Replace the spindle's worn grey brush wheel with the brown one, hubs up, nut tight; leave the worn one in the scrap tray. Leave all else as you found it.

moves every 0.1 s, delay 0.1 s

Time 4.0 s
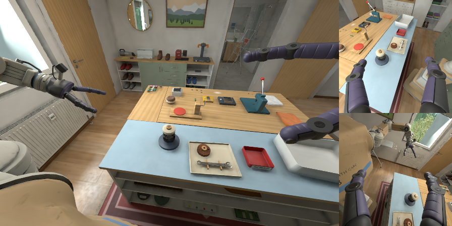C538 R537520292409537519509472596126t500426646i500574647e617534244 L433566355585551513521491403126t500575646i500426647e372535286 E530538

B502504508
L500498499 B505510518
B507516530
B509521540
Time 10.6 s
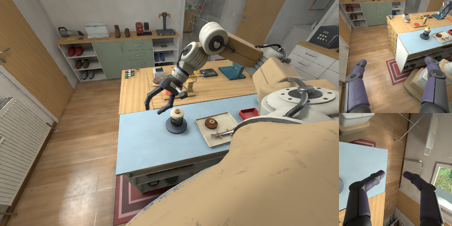C547 R494596341443578476429438467033t500473646i500524647e587551353 L365562212513551585599491490126t500575646i500426647e410534134 E458548

R540545528519489492500t500504500i500499500
R542541526518488490500
R545538525518486489500
R549532525518484488500
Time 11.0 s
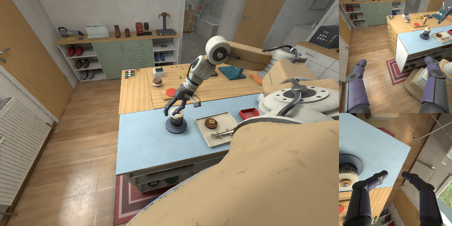C547 R512612351457589488431459440030t500476646i500523647e594550349 L365562212513551585599491490126t500575646i500426647e410534134 E458548

R552526525517483486500
R556519524515481484500
R557514522513479482500
R556517520511479482500
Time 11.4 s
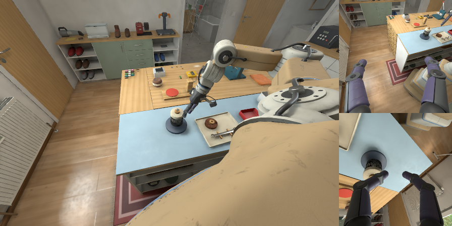C547 R533618359477597499443485419030t500476646i500523647e599547346 L365562212513551585599491490126t500575646i500426647e410534134 E458548

R552525518509480483500
R547538514506482485500
R541549511503485486500
R536555509502487488500
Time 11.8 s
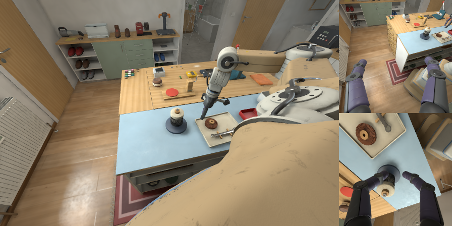C547 R554631364498600505465504406030t500476646i500523647e601547344 L365562212513551585599491490126t500575646i500426647e410534135 E458548

R534556509502487488500
R536554508502487489500
R540552508502486488500
R545546508500483485500
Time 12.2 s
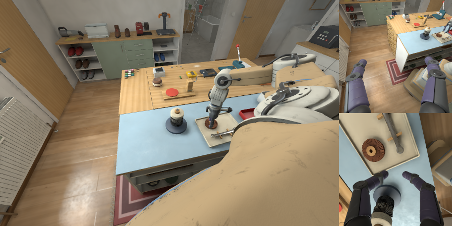C547 R570652367513599508485510402030t500476646i500523647e600554344 L365562212513551585599491490126t500575646i500426647e410534134 E458548

R549540509497480483500
R550532509495479482500
R550527508495480482500
R540520506497485486500
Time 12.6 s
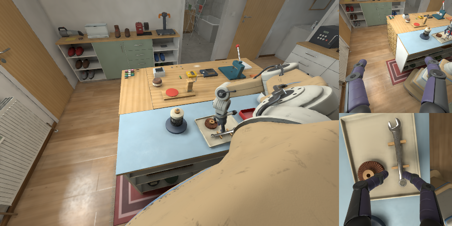C547 R591665369535593509516504401030t500476646i500523647e596562345 L365562212513551585599491490126t500575646i500426647e410534134 E458548

R529516505498489490500
R515511504499494495500
R505507503499498498500
hold
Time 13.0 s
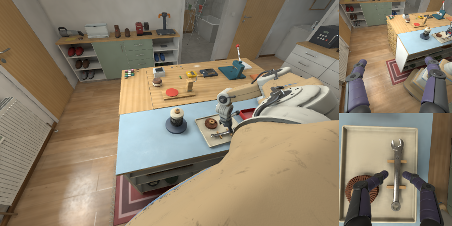C547 R600668370542590511527500404030t500476646i500523647e595564344 L365562212513551585599491490126t500575646i500426647e410534134 E458548

hold
hold
R501506502
R501509501
R501510501
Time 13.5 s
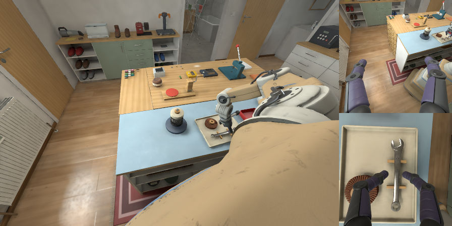C547 R600669370542590512526500404030t500476646i500523647e595565344 L365562212513551585599491490126t500575646i500426647e410534134 E458548

R501509502
R502509502
R502510502
R502510501
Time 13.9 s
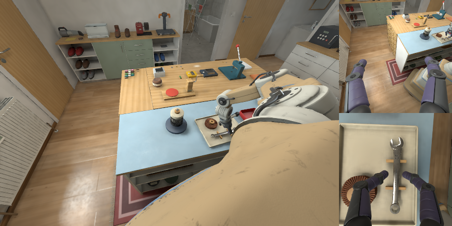C547 R600671369542590511526500404030t500476646i500523647e594566344 L365562212513551585599491490126t500575646i500426647e410534134 E458548

R502510501
R502509502500500499500
R501509502
R501510502
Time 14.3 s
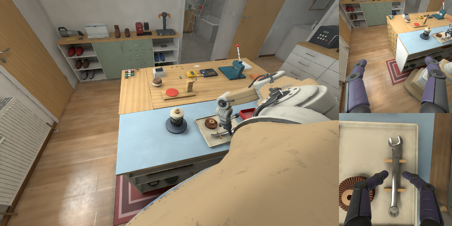C547 R600673369543590512526500404030t500476646i500523647e594568344 L365562212513551585599491490126t500575646i500426647e410534134 E458548

R501510502
R501510502e503495500
R501510502e503495500
R501510502e503495500
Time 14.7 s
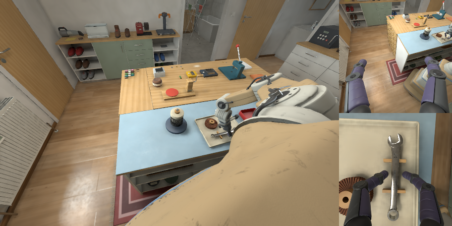C547 R600676368543590512526500404030t500476646i500523647e592569344 L365562212513551585599491490126t500575646i500426647e410534134 E458548

R501510502
R501510503500500500500
R501510503
R501509503
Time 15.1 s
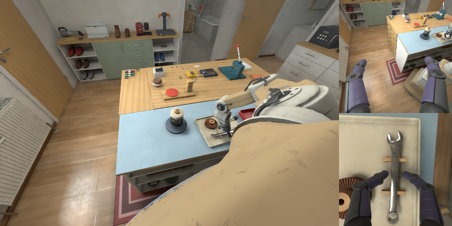C547 R601678368543590512527500404030t500476646i500523647e591571344 L365563212513551585599491490126t500575646i500426647e410534134 E458548

R501508503
R501508503
R501508503
R501507503
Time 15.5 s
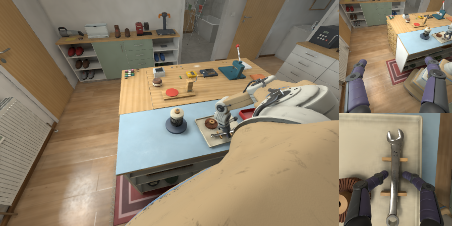C547 R601680368542590512527500404030t500476646i500523647e590572344 L365563212513551585599491490126t500575646i500426647e410534134 E458548

R501507503
R501507503
R500504503 L501502504
hold
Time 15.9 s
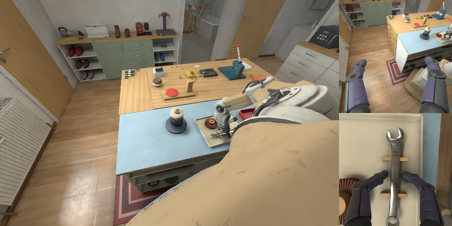C547 R601681368542590512527500404030t500476646i500523647e590573344 L365563212513551585599491490126t500575646i500426647e410534135 E458548

R501504503
hold
hold
hold
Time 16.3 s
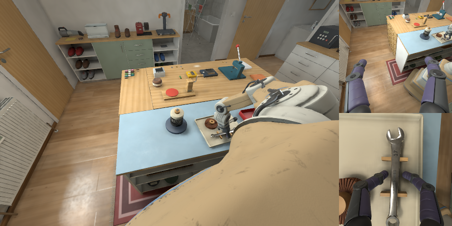C547 R601681368542590512527501404030t500476646i500523647e590573344 L365563212513551585599491490126t500575646i500426647e410534135 E458548

hold
R501501503499500500500
R502499503
R502500503
hold
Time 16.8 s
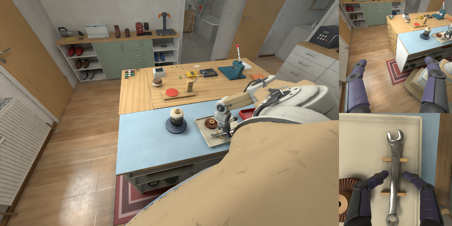C547 R601679368542590512527500404030t500476646i500523647e591571344 L365563212513551585599491490126t500575646i500426647e410534135 E458548

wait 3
R501505503
R501507504
hold
hold
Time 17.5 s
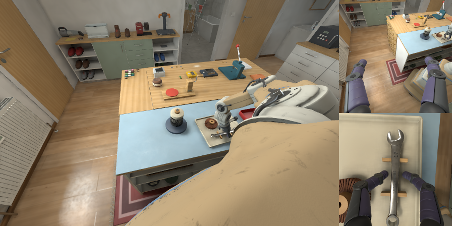C547 R601680369542590512527500404030t500476646i500523647e590572344 L365563212513551585599491490126t500575646i500426647e410534135 E458548

hold
R501503502t500506500i500495500
R501502502
R501502502t500506500i500494500
Rt500506500i500494500
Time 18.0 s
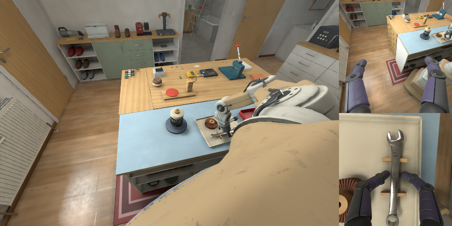C547 R601679368542590512527500404021t500481646i500519647e591571344 L365563212513551585599491490126t500575646i500426647e410534135 E458548

R500504503499500500500t500501500i500494500
Ri500494500
Rt500505498i500494498
Rt500512496i500488495
